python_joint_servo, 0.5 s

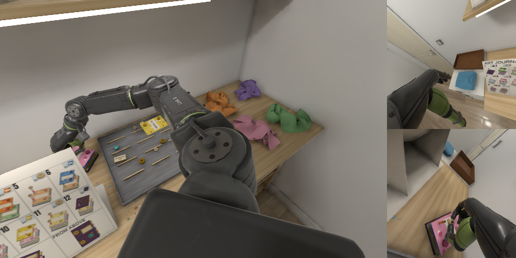R joints 71 55 -84 70 101 -44 -42, 592 -344 84, 9 -9 -99, 70 72 0, 4, tips 18 33 106, 18 61 108, 7 43 67, -10 42 60, -22 41 54. L joints 126 43 -81 87 89 -98 44, 498 222 524, 0 0 -100, -100 0 0, 96, tips 15 12 123, 21 -106 124, 4 -106 125, -13 -107 122, -28 -104 102. Torso joints 448. Base. Head -75 45. Camera 45 -79 620, 18 -69 -70, -97 -26 0
right.servo_j([1.245, 0.960, -1.461, 1.224, 1.769, -0.762, -0.738])
right.gripper.move(0.004)
right.move_thumb(0.018, 0.033, 0.106)
right.move_index(0.018, 0.061, 0.108)
right.move_middle(0.007, 0.043, 0.067)
right.move_ring(-0.010, 0.042, 0.060)
right.move_little(-0.022, 0.041, 0.054)
left.servo_j([2.206, 0.756, -1.422, 1.516, 1.555, -1.712, 0.760])
left.gripper.move(0.096)
left.move_thumb(0.015, 0.012, 0.123)
left.move_index(0.021, -0.106, 0.124)
left.move_middle(0.004, -0.106, 0.125)
left.move_ring(-0.013, -0.107, 0.122)
left.move_little(-0.028, -0.104, 0.102)
torso.move(0.448)
base.move(0.000, 0.000, 0.000)
head.move(-1.309, 0.779)

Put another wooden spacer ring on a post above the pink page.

right.servo_j([1.244, 0.951, -1.463, 1.228, 1.756, -0.753, -0.721])
right.gripper.move(0.001)
right.move_thumb(0.017, 0.034, 0.105)
right.move_index(0.018, 0.057, 0.106)
right.move_little(-0.021, 0.041, 0.054)
